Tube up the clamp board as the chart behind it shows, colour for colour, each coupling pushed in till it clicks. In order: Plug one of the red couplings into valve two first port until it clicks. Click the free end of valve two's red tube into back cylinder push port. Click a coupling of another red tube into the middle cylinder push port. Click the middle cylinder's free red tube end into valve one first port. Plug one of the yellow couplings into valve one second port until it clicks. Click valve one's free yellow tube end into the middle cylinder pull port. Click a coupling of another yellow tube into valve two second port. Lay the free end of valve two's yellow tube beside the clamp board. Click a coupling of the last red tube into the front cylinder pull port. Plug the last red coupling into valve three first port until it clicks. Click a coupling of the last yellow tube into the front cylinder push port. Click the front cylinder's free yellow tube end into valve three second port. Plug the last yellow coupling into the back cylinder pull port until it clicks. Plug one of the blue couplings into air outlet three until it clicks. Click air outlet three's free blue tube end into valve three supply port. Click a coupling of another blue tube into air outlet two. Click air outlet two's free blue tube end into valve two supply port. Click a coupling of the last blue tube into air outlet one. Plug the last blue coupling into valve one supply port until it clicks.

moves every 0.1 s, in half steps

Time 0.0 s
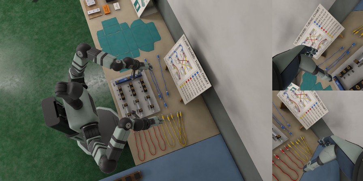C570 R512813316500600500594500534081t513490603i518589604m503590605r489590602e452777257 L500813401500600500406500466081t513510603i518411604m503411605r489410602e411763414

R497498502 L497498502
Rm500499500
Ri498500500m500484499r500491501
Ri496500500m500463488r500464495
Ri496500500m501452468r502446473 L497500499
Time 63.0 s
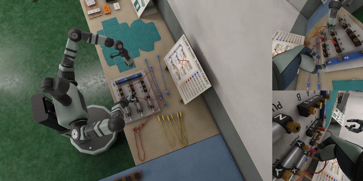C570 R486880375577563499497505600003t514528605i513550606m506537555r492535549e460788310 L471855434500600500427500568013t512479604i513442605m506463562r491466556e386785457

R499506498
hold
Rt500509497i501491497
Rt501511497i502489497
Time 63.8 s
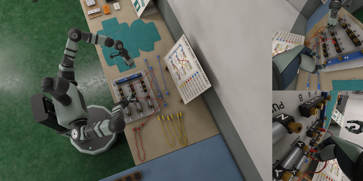C570 R486881375578563501495505600002t514529605i514550606m506538554r492535548e461789308 L470855434500600500427500568013t512479604i513442605m506463562r491466556e386785457

R500506493500476500500m500500499
R499508491500476500500
R499510491500476500500
R500510493500478500500
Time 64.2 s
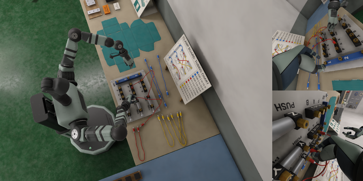C570 R485882374576563515476506597002t513530605i513550606m506538553r492536547e463793298 L470855434500600500427500568013t512479604i513442605m506463562r491466556e386785457

R501508494500486500500
hold
hold
R498502497500500500500t503519493i504480492
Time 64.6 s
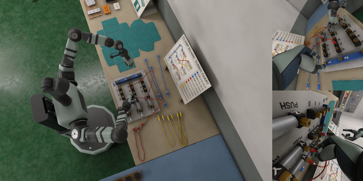C570 R486882374576562519472505596002t513530605i513550606m506538553r492536547e464795296 L470855434500600500427500568013t512479604i513442605m506463562r491466556e386785457

R496500498497500499500t501507498i501493498
R497494499487500502500t500499500i500501500
R497488502472498504500
R498476504454498503500
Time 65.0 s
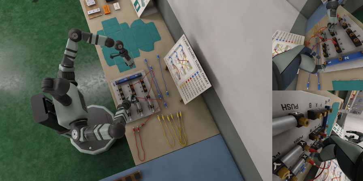C570 R486881374575565513471515595005t514528605i513552606m506538553r492536547e461788301 L471855434500600500427500568013t512479604i513442605m506463562r491466556e386785457

R498468504441500505500t499499500i500500499e431422593
R500468500438502507500t500497499i500502499e435444590
R501474497441502508500t499494500i499506500m500499502r500499502e445466584
R501486494456502505500m500498504r500499504
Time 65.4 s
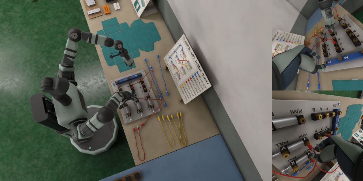C570 R486874374571567480470555578009t513524605i512555606m506537554r492536548e447775320 L470855434500600500427500568013t512479604i513442605m506463562r491466556e386785457

R498494494472500504500i500504500m500499507r500499504
R498498494487500502500r500499505
Rr500499504
Ri500499500m499500502r500499504
